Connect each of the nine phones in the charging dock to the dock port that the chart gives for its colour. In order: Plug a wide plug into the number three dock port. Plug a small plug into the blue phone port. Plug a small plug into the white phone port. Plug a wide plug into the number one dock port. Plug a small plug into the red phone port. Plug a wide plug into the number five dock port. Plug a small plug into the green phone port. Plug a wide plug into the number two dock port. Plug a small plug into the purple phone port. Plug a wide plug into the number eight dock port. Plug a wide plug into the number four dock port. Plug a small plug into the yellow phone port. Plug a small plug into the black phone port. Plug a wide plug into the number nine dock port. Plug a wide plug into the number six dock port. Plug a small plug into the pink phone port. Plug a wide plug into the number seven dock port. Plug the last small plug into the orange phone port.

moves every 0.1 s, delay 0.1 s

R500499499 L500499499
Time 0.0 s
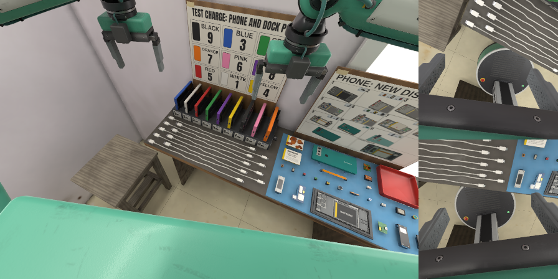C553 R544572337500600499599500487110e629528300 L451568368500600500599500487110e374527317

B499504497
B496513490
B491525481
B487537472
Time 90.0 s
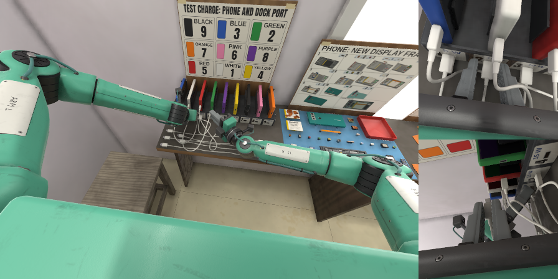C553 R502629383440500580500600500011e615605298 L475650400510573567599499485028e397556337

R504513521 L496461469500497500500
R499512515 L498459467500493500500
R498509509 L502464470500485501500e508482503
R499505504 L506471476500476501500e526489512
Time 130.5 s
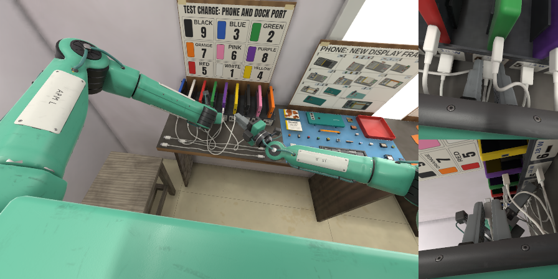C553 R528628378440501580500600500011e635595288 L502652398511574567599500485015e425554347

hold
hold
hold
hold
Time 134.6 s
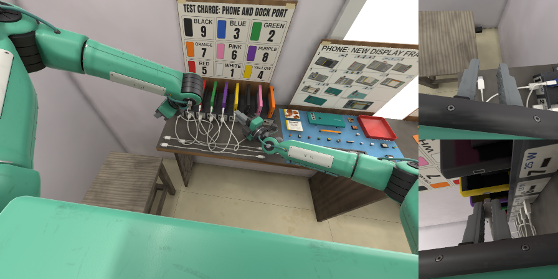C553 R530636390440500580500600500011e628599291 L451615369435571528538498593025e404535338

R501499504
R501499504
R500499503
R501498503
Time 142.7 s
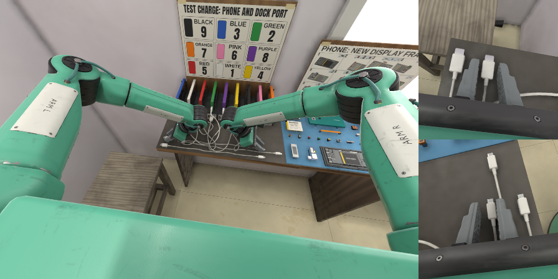C553 R559655354570571487482500402021e588560326 L451655369430571510514500599025e416562343

hold
R500502499500500500479 L500499499500500500476
hold
hold
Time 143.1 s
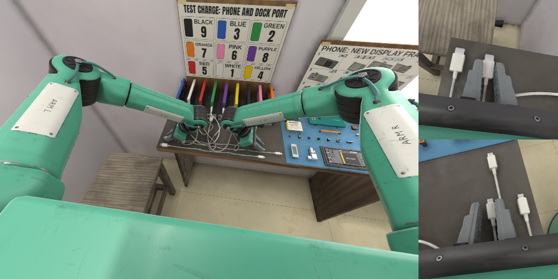C553 R559655354570570487482499402011e587560327 L451655369430571509513500599015e416562344

hold
R501501500 L501499500
R500498499501500501500 L501496499
R499493498501499503500 L502491496500501500500
R497487494500497508500 L504482489500504500500
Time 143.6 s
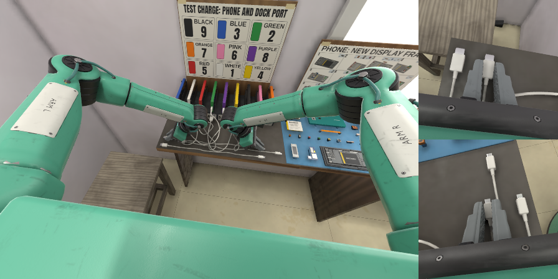C553 R559654354569571487482499402011e587560326 L451655369430571510514500599015e416562343

R495481490498495514500 L507475480501508501500
R495478486497492523500 L509470472501512501500
R495478482498491530500e557481476 L513469468500516500500e500490500
R495479481499491532500 L523473470499518500500
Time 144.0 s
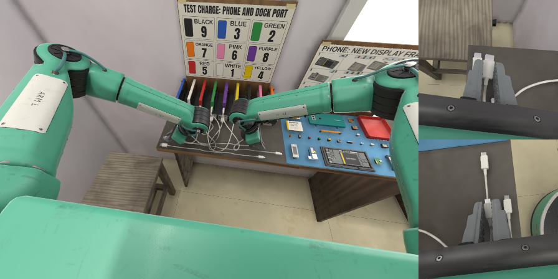C553 R557647349549587491493493400011e600553322 L455644360432571520528499596015e414555343

R494480482500491531500 L534479474500518500500e527481506
R498482487503491529500 L547486482500518501500
R504484492507492527500 L558491487500519501500
R511489500510492524500 L563494489500518500500
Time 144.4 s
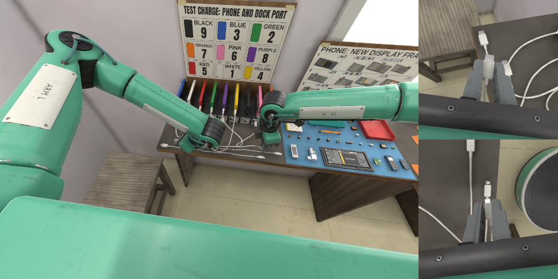C553 R555639343507600497510497401011e626549308 L472637351440571538554500584015e424550345

R517491507514491521500 L564494490500518499500
R520493512519490518500 L563494490500519500500
R521494515524490516500 L563494489500519500500
R522495515528490514500 L563494490500519499500
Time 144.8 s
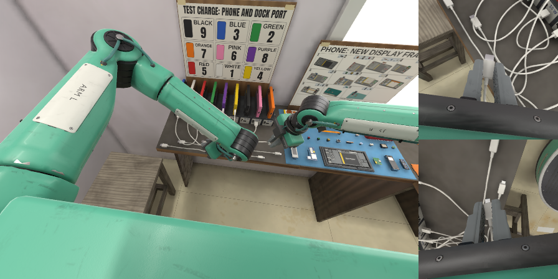C553 R562636347475595520521525405011e645554286 L499634347453570553575501566015e447550346

R522494515532490513500 L562494490499519499500
R522494515534490512500 L561494490500519500500
R522494515534491512500 L561494492500519499500
R521494515533493511500 L558496500500519499500
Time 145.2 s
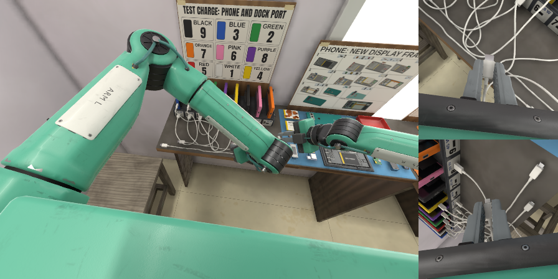C553 R572634354453569554524569432011e656561264 L527632343470571564591501542015e467548342

R520494515531494511500 L554498511500519499500
R520495515528495510500 L547501526500519499500
R520494515525498510500 L542503539500519499500
R520494514522500510500e497525497 L538505547500518500500
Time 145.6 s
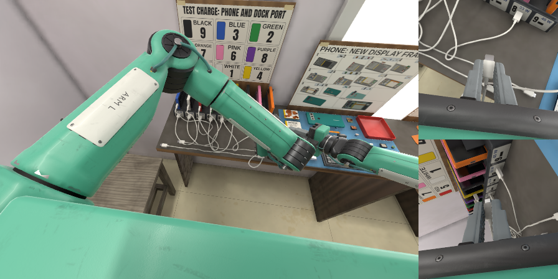C553 R581632361439532573515595471011e659568253 L551632350489571570599500514015e479547338

R520494513519502509500e496521502 L536506549500518500500
R517494511514503507500e496516504 L531510547500516499500e500517501
R513494509510503505500e496511505 L523516541500512499500e497531503
R506497505506502503500 L512524533500507499500e497537501
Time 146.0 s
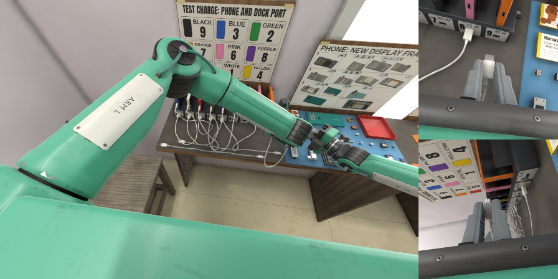C553 R590629367439505579502600496011e657575252 L566635370506571570599501490015e480550337

R501498502 L504529527
L501529519
L500525513
L498518508
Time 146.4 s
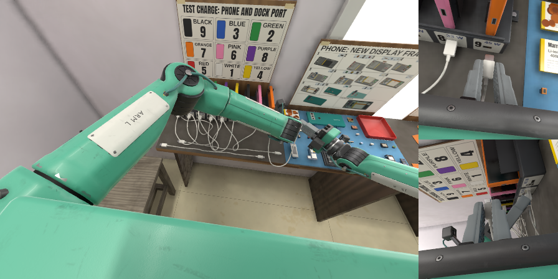C553 R591629368440501580501600499011e657577253 L570648381510571569599501486015e482563336

L497510504
L498504501
hold
hold
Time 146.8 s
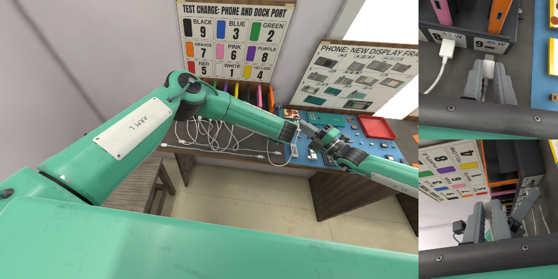C553 R591629368440501580501600499011e657577253 L570652383510571569599500486015e483567336

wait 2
L498499499
R498499499 L497499499
hold
R498498499
hold
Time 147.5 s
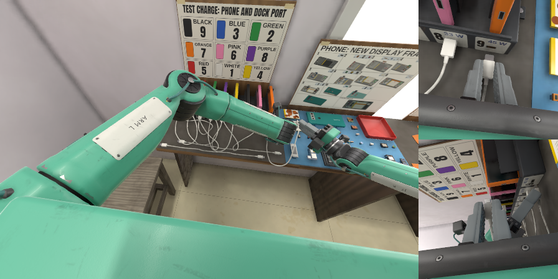C553 R591629368440501580501600499011e657577253 L569652383510571569599500486015e482567336

hold
L499498500
L499498502
L499497503
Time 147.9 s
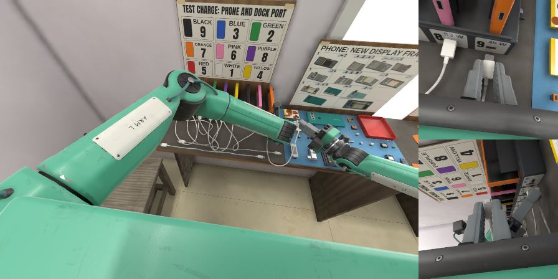C553 R591628368440501580501600499011e657577253 L569652383510571569599500486015e482567336

L500497504
L500498504
L500499504
L500499504
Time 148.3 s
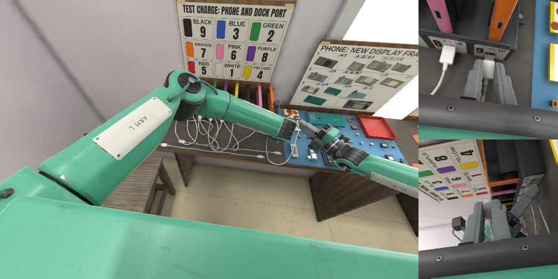C553 R591628368440501580501600499011e657577253 L569651385510571569599500486015e482567336

L499499504
L499499505501500499500
L499499507
L499498508
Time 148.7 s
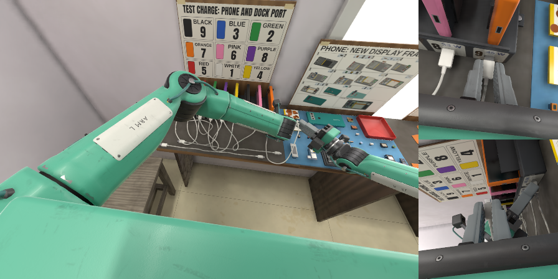C553 R591628368440501580501600499011e657577253 L570651386510572569599500486015e483568336

R499500500 L498498510
L498498512
L498498514
L498498515
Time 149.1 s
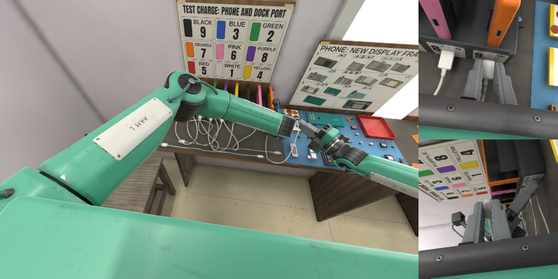C553 R591628368440501580501600499011e657577254 L570651388510572568599500486015e483568336

L497498515
L497497516
L497497519503499500500
L496497521
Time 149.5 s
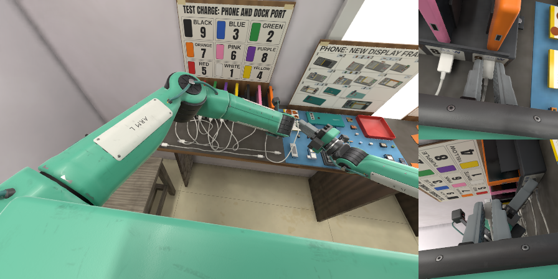C553 R591628369440501580501600499011e657577254 L570651389510573567599500485015e483568337

L499500500500500500500
hold
hold
hold
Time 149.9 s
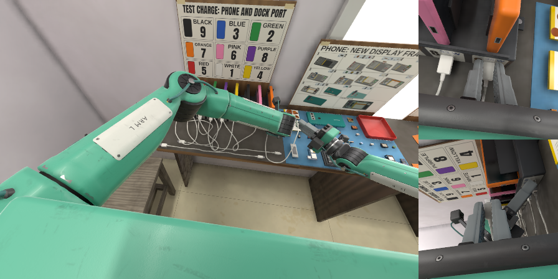C553 R591629368440501580500600499011e657577253 L570651388510573567599500485015e483568335

hold
hold
hold
L499500499500500500510
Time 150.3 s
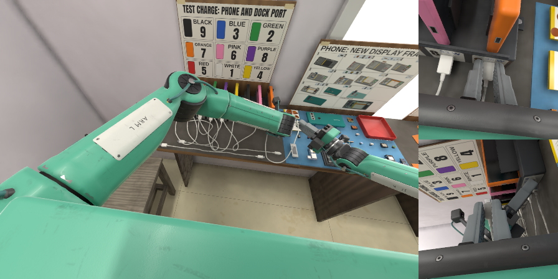C553 R591629368440501580501600499011e657577253 L570651388510573567599500485015e483568336

hold
hold
hold
L498496497
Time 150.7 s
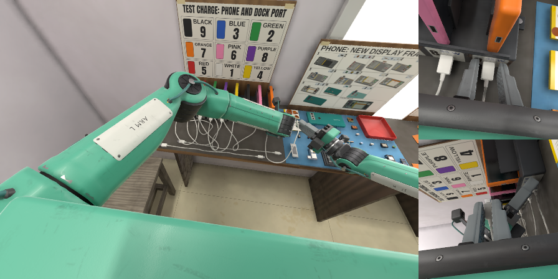C553 R591629368440501580501600499011e657577253 L570652388510573567599500485025e483568335

L498492493
L497484486
L495473478
L492464472501499500500
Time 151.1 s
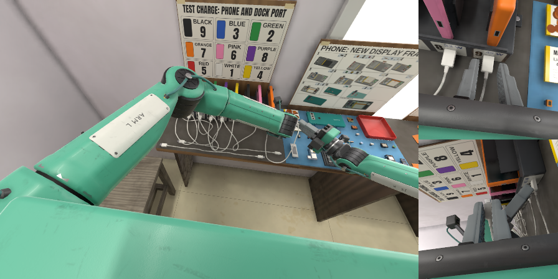C553 R591629368440501580500600499011e657577253 L569647384510573567599500485025e481565336

L486461470500497500500
L476464473500493500500
L461472481500487500500
L450481488500481500500
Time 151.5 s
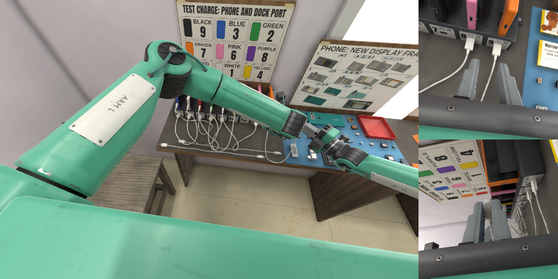C553 R591629368440501580500600499011e657577253 L561632372505573568600500493025e475552340

L441487493500478500500
L436489495501476501500
L435489496501475501500
L436490496500475501500
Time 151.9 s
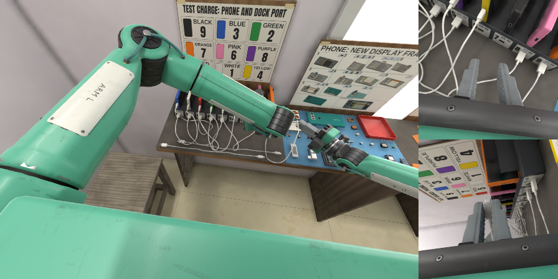C553 R591629368440501580501600499011e657577253 L537626369483572567597500525025e464546343

L436490496500476501500
L435490496500476501500
R497499500 L435490495501475500500e464493503
R490499502 L436490495501475500500e467484500
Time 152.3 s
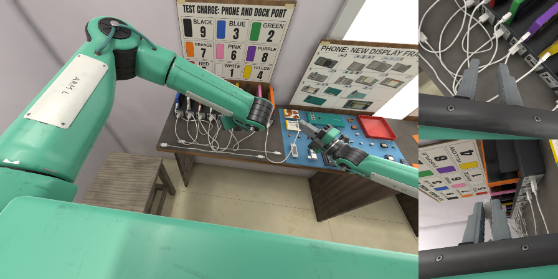C553 R591629368440501580501600499011e657577253 L509622367460572557582500557025e449544346

R479500505 L436490496500476501500e467480498
R465501509 L437490496500476501500e467478496
R450502514 L438490496500476501500e465483495
R442503517 L446492496500479501500e466492495
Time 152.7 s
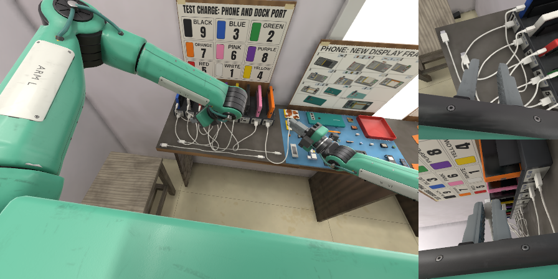C553 R580629372440501580501600499011e655581257 L482618366443571540557499582025e434536345

R440503518 L460494497500485500500
R443504517 L476495498500491500500
R449505517 L490497498500495500500
R460508516e473526524 L497499498
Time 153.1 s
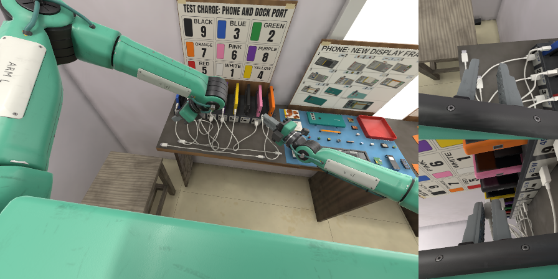C553 R555631379440501580501600499011e646596267 L468615365436571528540499592025e422532343

R472510516
R483511513
R491509509
R497505505
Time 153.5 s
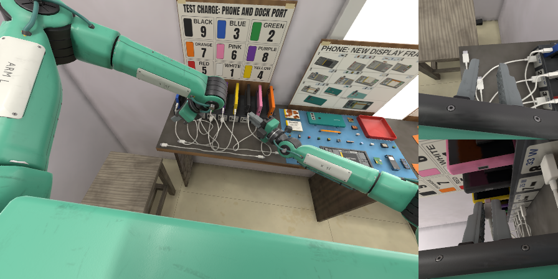C553 R544636386440501580501600499011e636604276 L468615364436571527539499592025e421533342

hold
hold
R499498499
hold
hold
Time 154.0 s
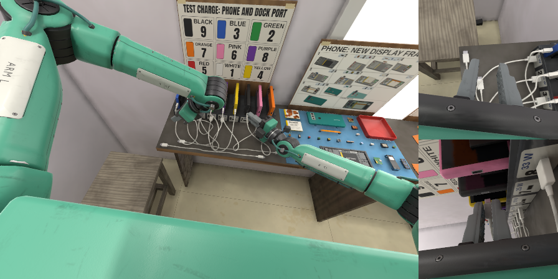C553 R544637387440501580501600499011e635605277 L468615364436571528539499592025e421533343

hold
hold
R500499498 L500500499
L500500498
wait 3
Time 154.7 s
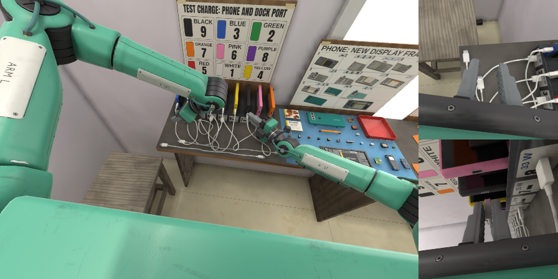C553 R544637387440501580501600499011e635605277 L468615364436571528539499592025e421533343

R498498499
R498497500
R498497501500500501500
R499497502
R499498503
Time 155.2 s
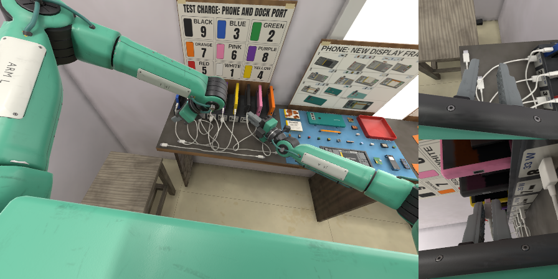C553 R543637388440500580500600499011e635605277 L468615364436571528539499592025e421533343

R499498504
R500499504
R500499504
R500499504
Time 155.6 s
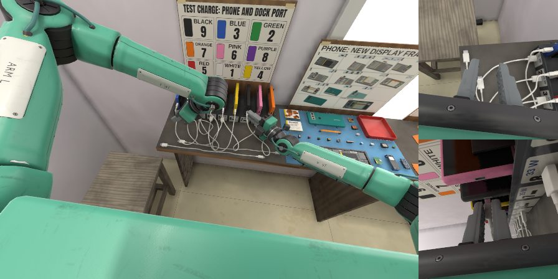C553 R544636390440500580500600499011e634604279 L468615364436571528539499592025e421533343

R501498504
R502498506
R503498508501501500500
R503497509
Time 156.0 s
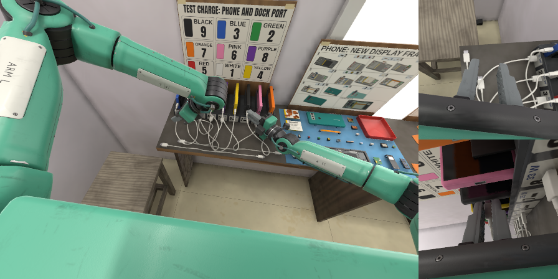C553 R544636391439500579500600499011e634603281 L468615364436571528539499592025e421533343

R504497511
R504497511
R505497511
R506496514
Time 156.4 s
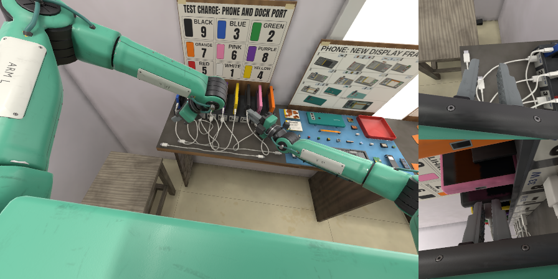C553 R544637392438500579500600500011e634602283 L468615365436571528539499592025e421533343

R507496516 L500500501
R507496517
R507496517
R507496516
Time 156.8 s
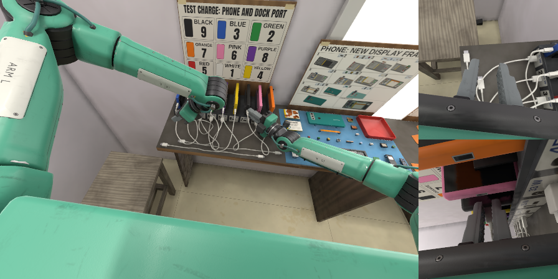C553 R545637394437500578500600500011e634600285 L468615365436571528539499592025e422533344

R499500500500500500500
hold
hold
hold
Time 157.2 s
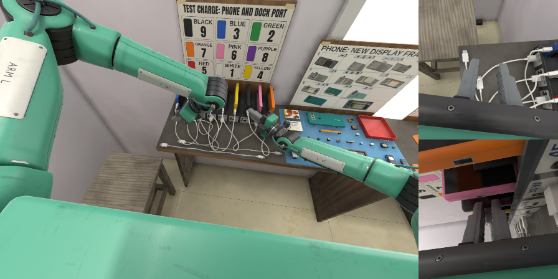C553 R545637393437499578499600500011e634600284 L468616365436571527539500592025e421533343

hold
hold
R499499499500500500500
hold
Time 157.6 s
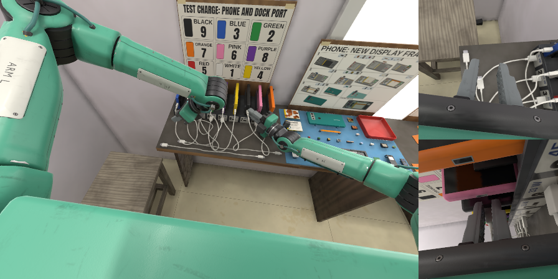C553 R545637393437500578499600500011e634600284 L468615364436571528539499592025e421533343

hold
hold
R499499499500500500511
hold
R499499499500500499500
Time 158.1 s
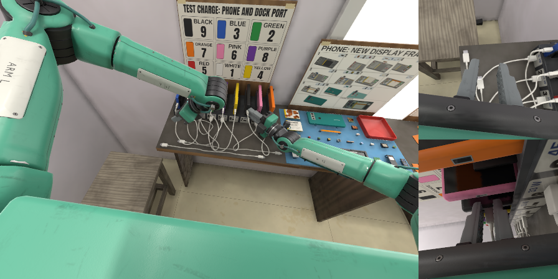C553 R545637393437500578499600500022e634600283 L468615364436571528539499592025e421533343

hold
R500499498
R503499494
R507498489497500500500
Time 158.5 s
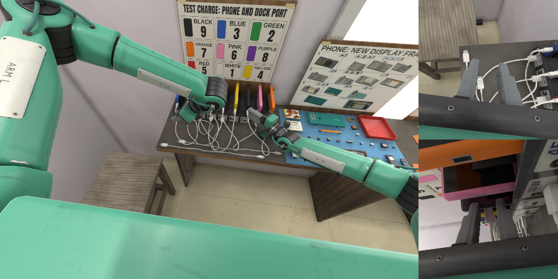C553 R545637393437500578500600500022e634600283 L468615364436571528539499592025e421533343

R511495485491499500500
R512493483485499499500
R510492486481498498500
R506490488479497497500e509497488
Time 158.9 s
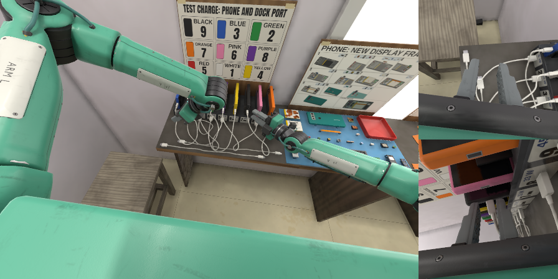C553 R550635387437510577501599487022e640597277 L468615364436571528539499592025e421533343

R504489490478497497500e504508486
R505488488474497495500e504494498
R507483487469497492500
R508483486467499490500
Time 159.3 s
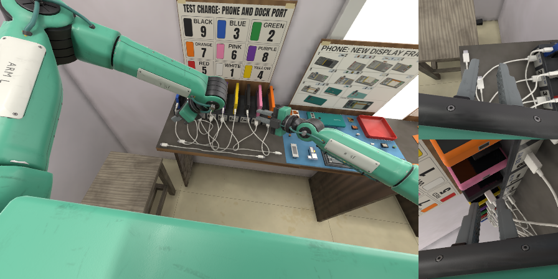C553 R553631383435539565507589454022e643595273 L468615364436571528539499592025e421533343

R509486484469501488500
R509491483472503485500
R509498481474505484500
R510504480477508482500
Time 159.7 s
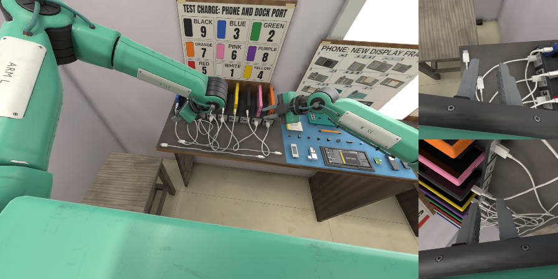C553 R557626377446575540519556420022e644582281 L468615364436571528539499592025e421533343

R511508479480510479500
R510509479482511477500 L500501499500499500500
R510509479484512475500 L501503498500498500500
R509510479486512473500e478487529 L504511498500494500500
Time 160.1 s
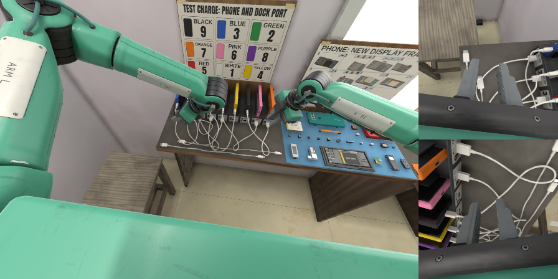C553 R563629368477596518517523404022e640574290 L468616364435571527538500592025e421533343

R509510479488511472500e476483530 L507519498500489500500
R510510479491510471500e473484530 L510527499500486500500
R511510478493509470500 L511531499500486500500
R510510478495509469500e468493528 L508531498500489500500
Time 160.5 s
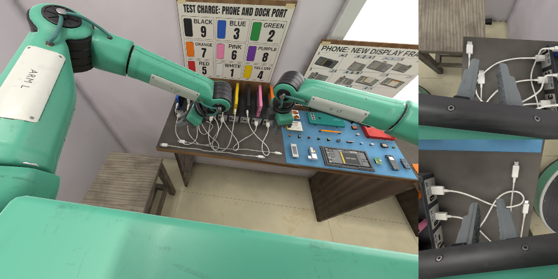C553 R568633359519598502505501400022e631567302 L471624364432571517525500597025e427540345

R509510478497508470500e465484529 L504529498500494500500
R508511481499507473500e465479527 L501527499
R507514484500506478500e466484523 L499526499
R505519489500504485500e470492518 L499526499
